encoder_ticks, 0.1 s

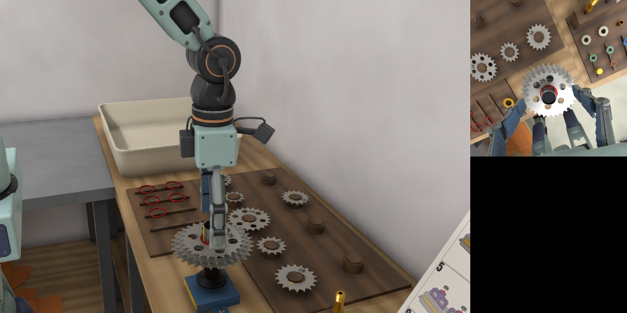R joints 51 22 36 124 -21 39 11, 400 -130 156, 1 -1 -100, -20 -98 1, 105. Torso joints 435. Base. Camera 171 -753 574, 36 84 -41, 93 -38 3
2626,2299,2460,3454,1810,2497,2177,105,435,0,0,2048

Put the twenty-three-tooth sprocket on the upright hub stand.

2643,2263,2494,3431,1849,2551,2123,105,435,0,0,2048
